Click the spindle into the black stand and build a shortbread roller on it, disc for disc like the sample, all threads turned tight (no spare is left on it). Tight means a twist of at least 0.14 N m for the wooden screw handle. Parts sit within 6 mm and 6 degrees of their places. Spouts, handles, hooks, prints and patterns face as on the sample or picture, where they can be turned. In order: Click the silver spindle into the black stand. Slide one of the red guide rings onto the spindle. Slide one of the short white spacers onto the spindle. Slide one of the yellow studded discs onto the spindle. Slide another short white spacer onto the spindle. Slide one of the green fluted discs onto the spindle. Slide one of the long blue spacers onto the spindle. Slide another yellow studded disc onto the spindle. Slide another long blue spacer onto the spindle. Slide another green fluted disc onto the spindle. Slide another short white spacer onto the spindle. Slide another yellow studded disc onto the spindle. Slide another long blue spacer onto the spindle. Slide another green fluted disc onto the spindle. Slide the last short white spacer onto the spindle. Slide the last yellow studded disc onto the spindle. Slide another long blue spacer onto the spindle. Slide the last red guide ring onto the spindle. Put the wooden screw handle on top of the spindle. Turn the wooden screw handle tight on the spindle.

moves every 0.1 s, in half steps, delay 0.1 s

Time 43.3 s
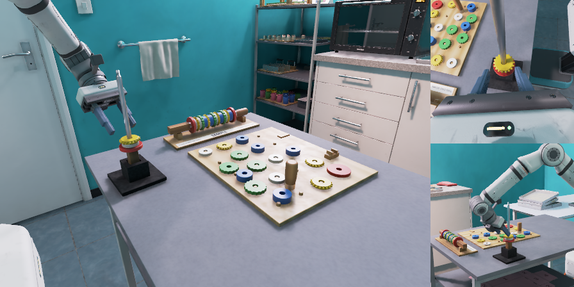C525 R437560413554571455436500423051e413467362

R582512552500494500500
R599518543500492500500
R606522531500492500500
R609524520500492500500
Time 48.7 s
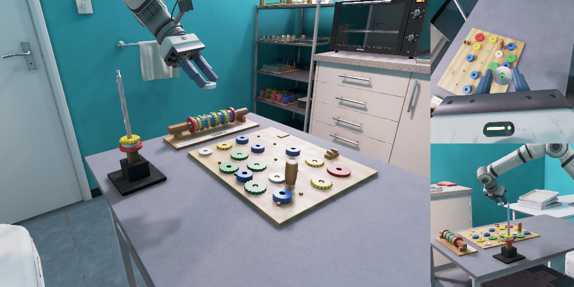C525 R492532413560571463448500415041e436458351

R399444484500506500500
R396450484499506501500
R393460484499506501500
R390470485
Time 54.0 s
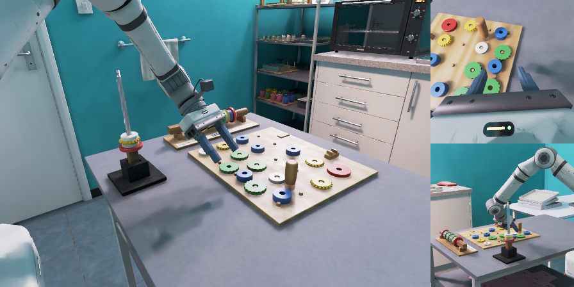C525 R506576398556571457439500421063e448471360

R556518453
R535512470
R515504486
hold
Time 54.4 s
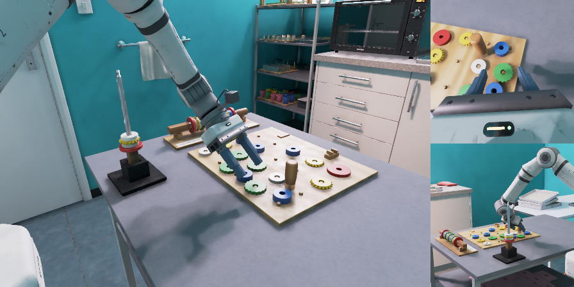C525 R518580388556571457439500421063e456471357

hold
hold
hold
R508512494
R514526488
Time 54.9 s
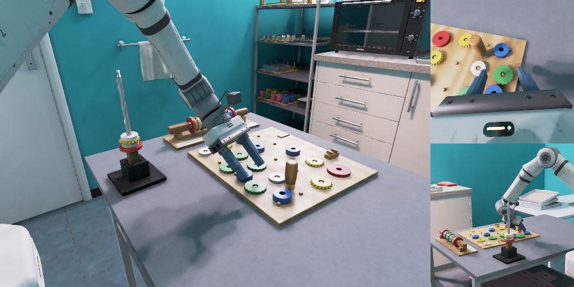C525 R518580388556571457439500421063e456471357

R514538488
R507538493
R503530497
R501520499500500500460
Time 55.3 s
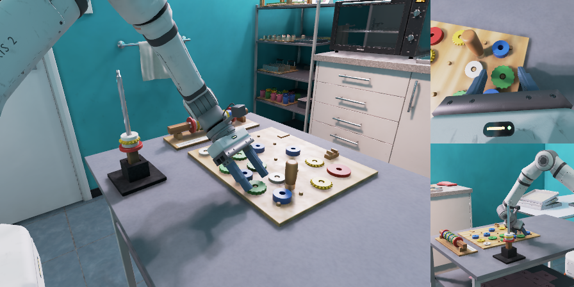C525 R521587386556571456439500421063e459474358

R501510499500500500460
R501504499500500500460
R501500499500500500460
R500500500500500500490
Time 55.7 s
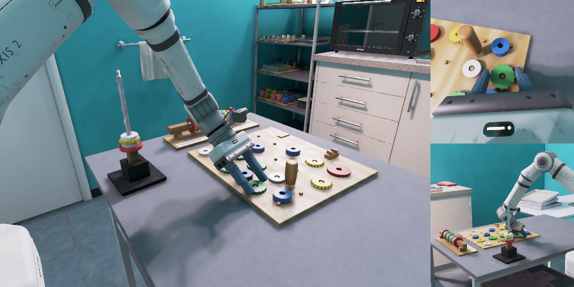C525 R521589386556571456439500421052e459476359

R500500500500500500490
R500500500500500500490
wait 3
R499472499
R494444500
R482414505
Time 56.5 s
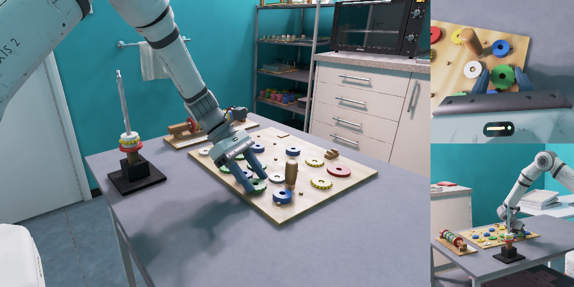C525 R521586386556571456439500421052e459475359

R468400509
R454392512
R448394513500498500500
R444396514
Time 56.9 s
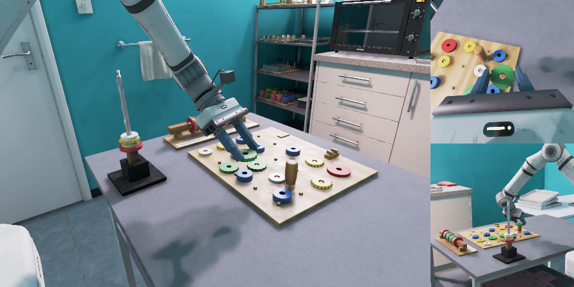C525 R514566387556571457439500421052e451464351

R441400514
R440400516500498500500
R439402517
R436404518
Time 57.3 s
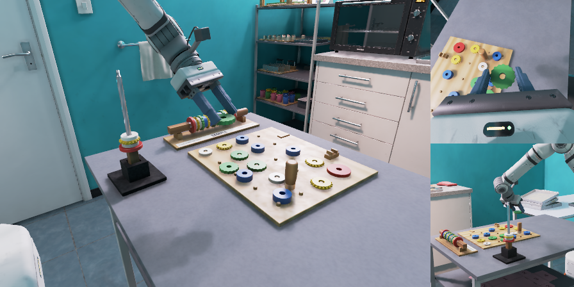C525 R502545390557571458440500420052e441454343

R429410519
R422418521500498500500
R413428522
R405438525500498500500
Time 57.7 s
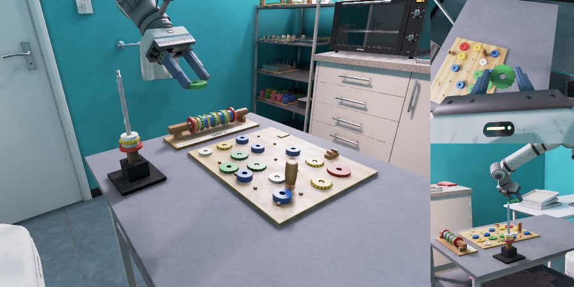C525 R486527394557571459441501419052e432448336

R400452528499498501500
R394468528
R391482528
R390494530500498500500
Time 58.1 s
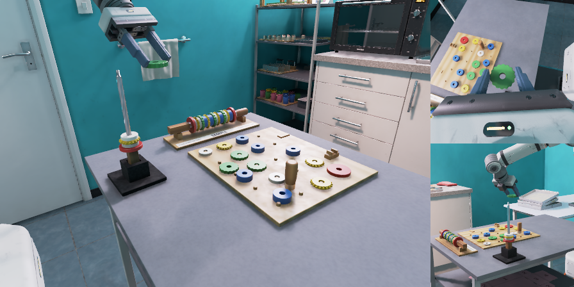C525 R465517400558571459442500418052e424446335

R397504528
R420508523
R448508515
R475506507
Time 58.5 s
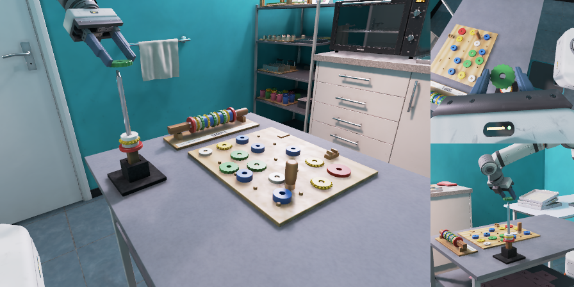C525 R446518405558571460443500418052e417448339

hold
hold
hold
R504506498
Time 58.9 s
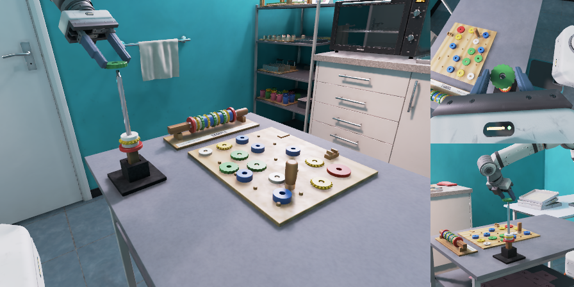C525 R444518405558571460443500418052e416449340

R507514498
R507522498
R503530500
R500538500
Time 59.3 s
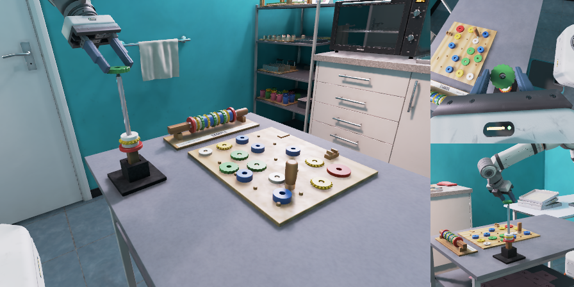C525 R445522405558571460443500418052e416449340

R499548499
R500568500
R499586501
R500596500
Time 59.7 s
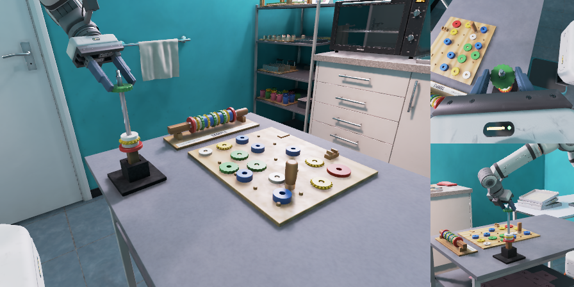C525 R445534404558571460443500418052e416451344

R500596500
R500588500
R499578501
R500556500
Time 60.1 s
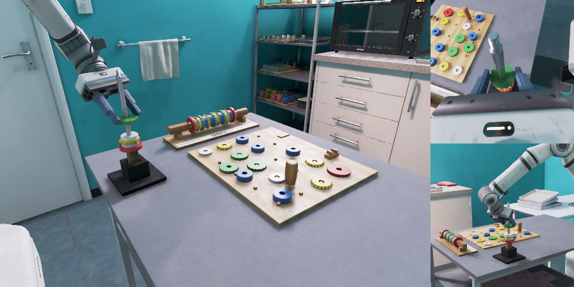C525 R445553405558571460443500418052e415457352

R500536500500500500510
R500516500
hold
hold
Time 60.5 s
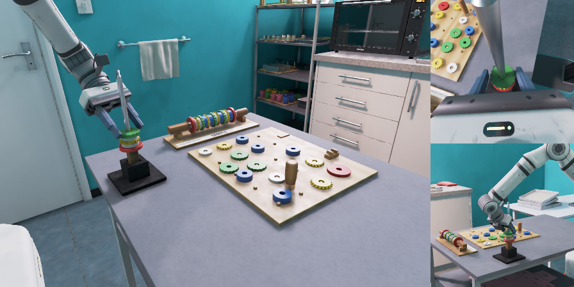C525 R445560405558570460443500418060e415460356

hold
hold
R481494512
R462484527500500500489
R440474546500498500500
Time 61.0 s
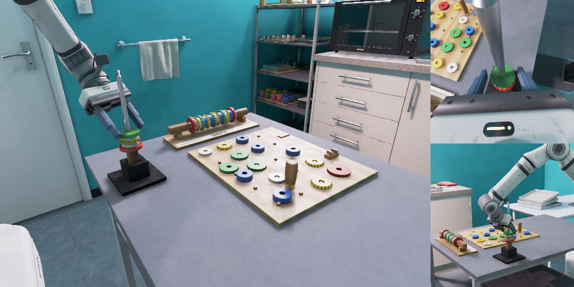C525 R443559405558571460443500418062e415460356

R434466556500494500500
R456454558500490500500
R493442553500488500500
R542434540500482500500
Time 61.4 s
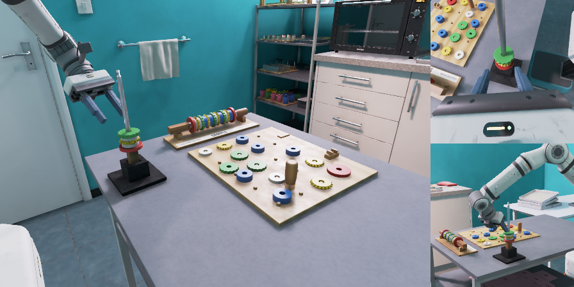C525 R432552416560570462446500416051e409463359

R575432530500478500500
R594436518500476500500
R602444509500476500500
R607460497501476499500
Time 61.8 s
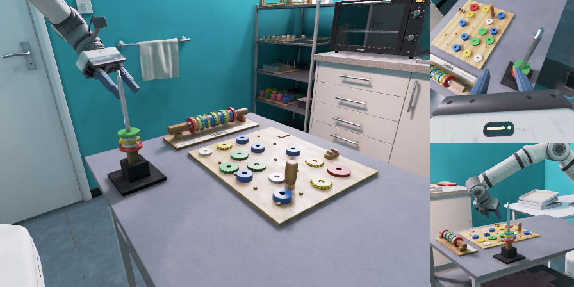C525 R444539423564571471459500409051e414460355

R611474487501476499500
R611492476500476500500
R606508466500476500500
R600522458501476499500
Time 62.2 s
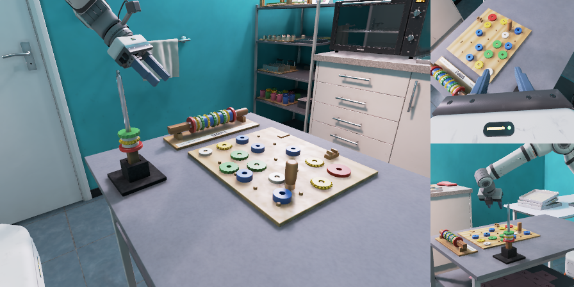C525 R467533421568571482475500403051e422453347

R594532453501474499500
R589544449500474500500
R584552446500476500500
R578556444500478500500
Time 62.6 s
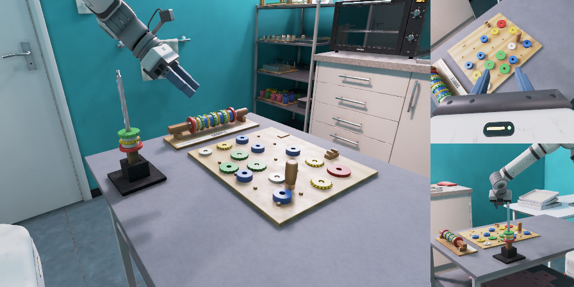C525 R487539412570571495493500400051e430448338

R573558442501476499500
R571562442501476499500
R569564441499476499500
R569566441499476499500
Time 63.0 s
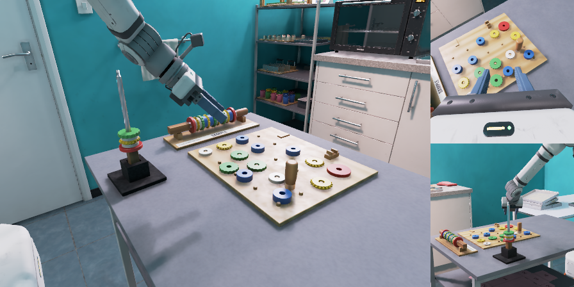C525 R503552401570571507510501400051e437447333

R568566440500476500500
R568564440500476500500
R566564441500476500500
R563564441500480500500
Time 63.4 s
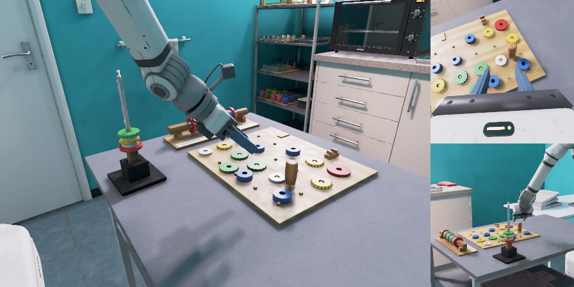C525 R518566388568571519527500404051e447449331

R559560443500486500500
R547546456499492499500
R533528473
R516512488
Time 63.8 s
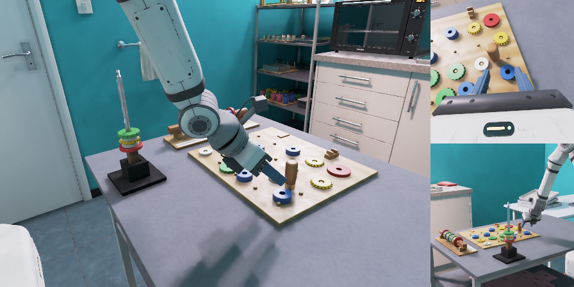C525 R530578377565571526537500407051e460454331

hold
hold
hold
R507512504
R513526506
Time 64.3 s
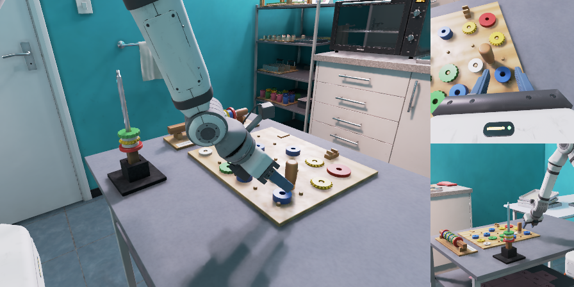C525 R532580376566571526537500407051e463455331

R513538506
R510538504
R506530503
R501520501501500499460
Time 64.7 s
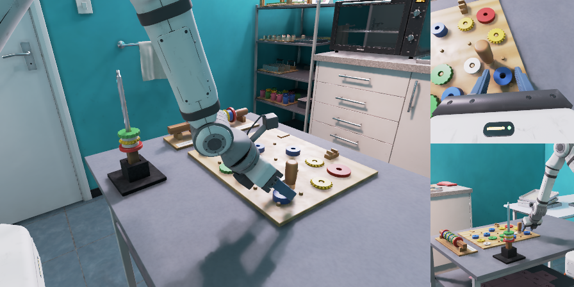C525 R534586377566571526537500407051e467460334

R500510500501500499460
R500502500500498500460
hold
hold
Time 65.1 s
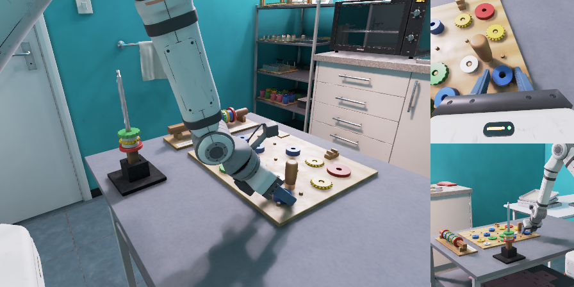C525 R535589377566571526537500407051e469462336

R500500500
R500500500500500500460
R500500500500500500490
R500500500500500500490
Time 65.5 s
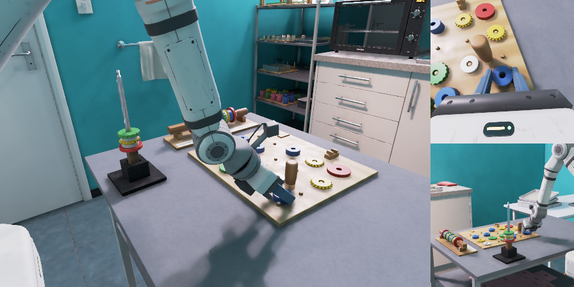C525 R535589377566571527538500407040e469462336

R500500500500500500490
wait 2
R500474500
R497446500500502500500
R486414504500508500500
R474400508500514500500
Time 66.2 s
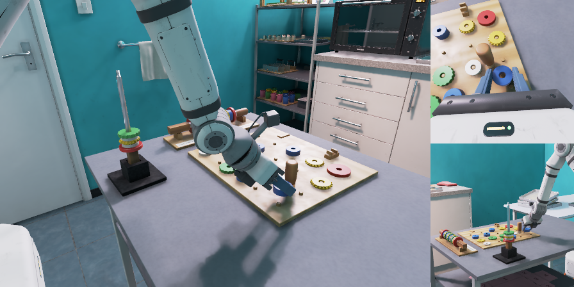C525 R534582377566571526537500407040e466459333

R461396513500520500500
R450404517500524500500
R436412520500528500500
R426420522500530500500
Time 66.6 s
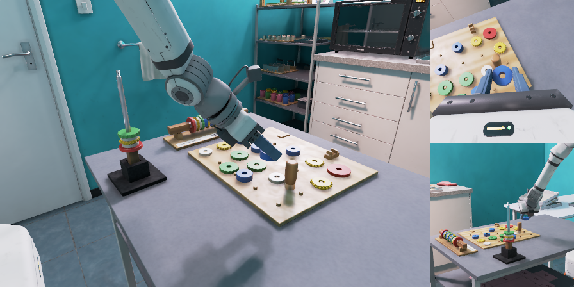C525 R526561380569570516523500403040e451448326

R419426524501532501500
R415430526500532503500
R414432527499530501500
R411434527499530501500
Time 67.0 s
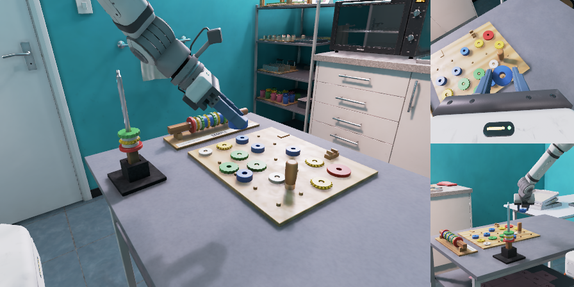C525 R509546385571571501501500400040e437442323

R411434527500532500500
R411434527500532500500
R411436527500532500500
R409438529500532500500
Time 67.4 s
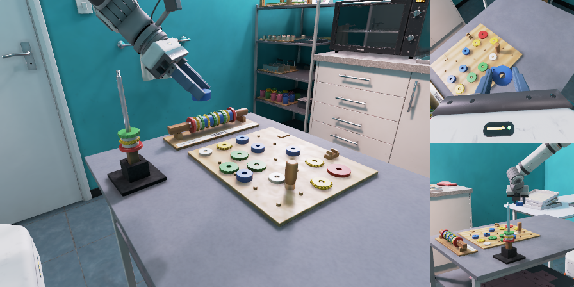C525 R490532390569571486480500402040e429441322

R407444532500532500500
R403450533500532500500
R400460534500532500500
R397468534500530500500
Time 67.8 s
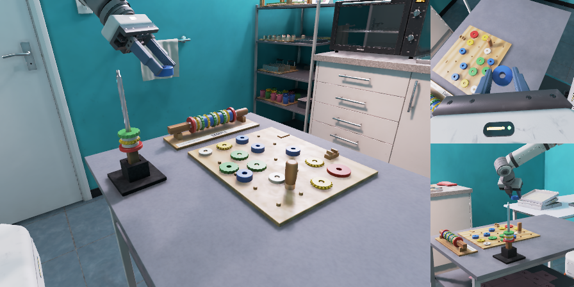C525 R470520397564571471459500409040e424442327

R397482537500528500500
R400496536500524500500
R422504530499514499500
R449506521499506499500
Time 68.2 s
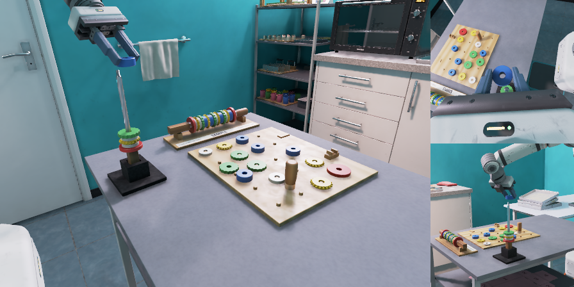C525 R448517403558571461444500417040e418447336

R475504510
hold
hold
R503500500
hold
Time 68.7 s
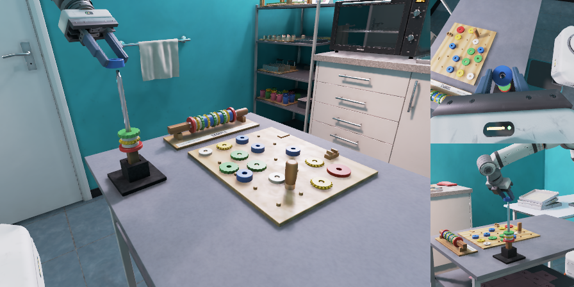C525 R443518405558571459443500418040e416449340

hold
R504506498
R506514497
R504522498
R501528499
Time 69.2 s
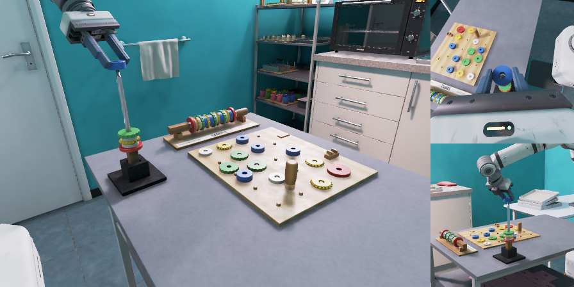C525 R444519405558571459443500418040e416449340

R500536500
R500544500
R500562500
R500580500
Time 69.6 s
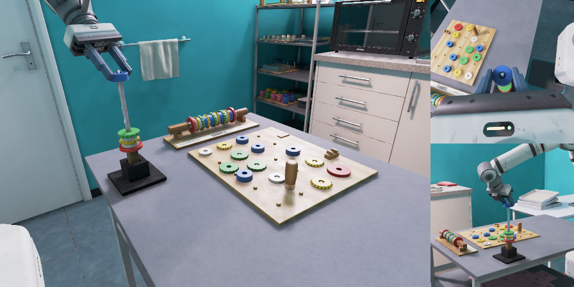C525 R444527405558571459443500418040e416450342

R500590500
R499592501
R499586501
R500576500
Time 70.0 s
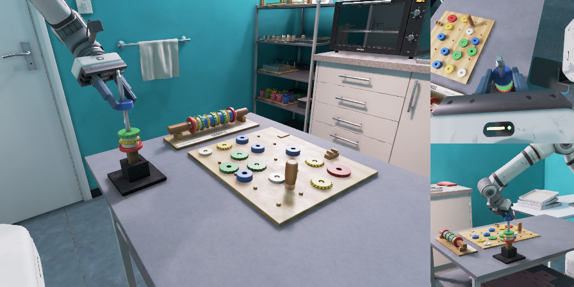C525 R444544405558570459443500418040e416455349

R500554500
R500532500501502501510
R500514500503502500509
R500506500500500500500
